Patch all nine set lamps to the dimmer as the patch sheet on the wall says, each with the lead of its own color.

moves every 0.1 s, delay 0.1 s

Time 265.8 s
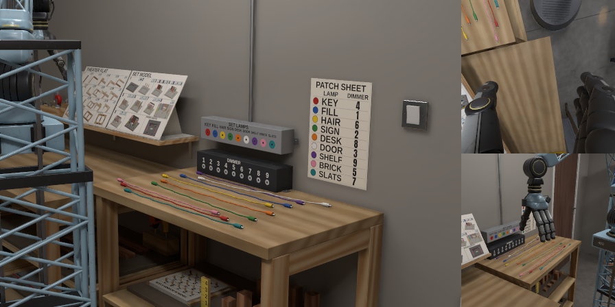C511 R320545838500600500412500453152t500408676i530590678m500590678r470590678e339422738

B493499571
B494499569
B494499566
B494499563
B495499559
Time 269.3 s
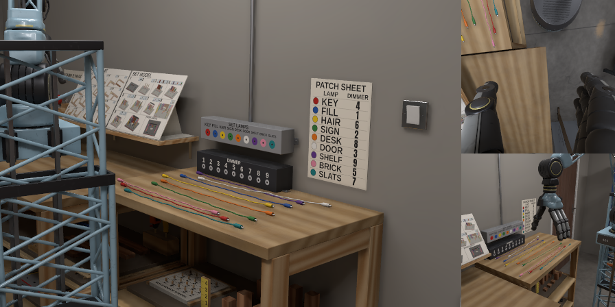C511 R334545823499600500412500452152t500408676i530590678m500590678r470590678e356422723

B487501416
B486501415
B486501415
B486501416
B487501418
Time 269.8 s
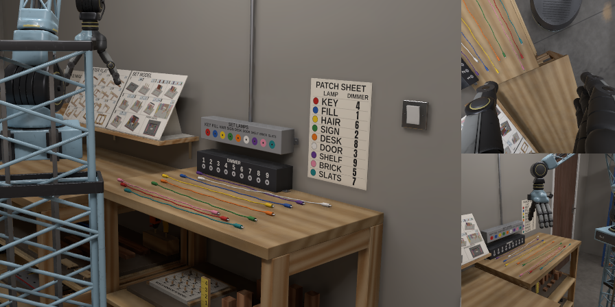C511 R379545820499600500403499477152t500408676i530590678m500590678r470590678e371422718

B488501421
B488501424
B488500427
B489500431
B490500434
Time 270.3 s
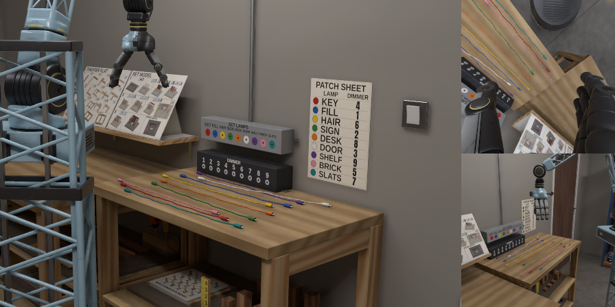C511 R426545802499600501400499508152t500408676i530590678m500590678r470590678e389422707

B490500439
R499500500 B491500444
B492500449
B492500455
R500500501 B493500462
